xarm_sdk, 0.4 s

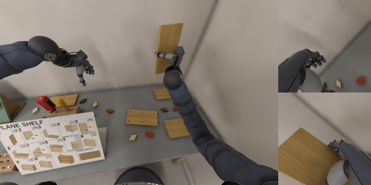R 644 -145 441, 91 42 0, 42 -91 0, 96, tips 14 -11 121, 21 119 116, 4 119 116, -13 119 115, -28 112 97. L 542 268 345, 0 0 -100, -100 9 0, 76, tips 15 -1 124, 21 -93 126, 4 -92 125, -12 -93 122, -27 -94 108. Base. Head 0 47. Camera 127 -2 674, 68 0 -73, 0 -100 0
right.set_servo_cartesian([643.9, -144.8, 441.1, 21.0, -89.7, -176.2])
right.set_gripper_position(850)
right.move_thumb(14.3, -10.5, 121.2)
right.move_index(20.8, 118.9, 115.9)
right.move_middle(4.0, 119.3, 115.9)
right.move_ring(-13.2, 118.7, 114.8)
right.move_little(-28.1, 112.2, 96.7)
left.set_servo_cartesian([541.9, 267.9, 345.2, -179.8, 0.1, -95.3])
left.set_gripper_position(674)
left.move_thumb(14.9, -1.2, 124.5)
left.move_index(21.3, -92.6, 125.6)
left.move_middle(4.2, -92.0, 125.3)
left.move_ring(-12.4, -93.0, 121.6)
left.move_little(-27.5, -93.8, 107.5)
base.move(0.0, 0.0, 0.0)
head.move(0.0, 47.1)

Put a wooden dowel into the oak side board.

right.set_servo_cartesian([645.8, -142.7, 440.3, 61.5, -89.8, -216.7])
right.move_thumb(15.4, 14.5, 124.4)
right.move_index(21.7, 106.1, 120.9)
right.move_middle(5.0, 114.3, 117.0)
right.move_ring(-12.6, 111.3, 117.8)
right.move_little(-28.2, 112.3, 96.8)
left.set_servo_cartesian([543.5, 270.3, 343.7, -179.9, 0.0, -95.3])
left.set_gripper_position(672)
left.move_thumb(15.0, -1.5, 124.0)
left.move_index(21.3, -92.8, 125.6)
left.move_middle(4.2, -92.2, 125.3)
left.move_ring(-12.4, -93.2, 121.6)
left.move_little(-27.4, -93.8, 107.7)
base.move(-61.8, 2.9, -5.6)
head.move(-0.1, 47.0)
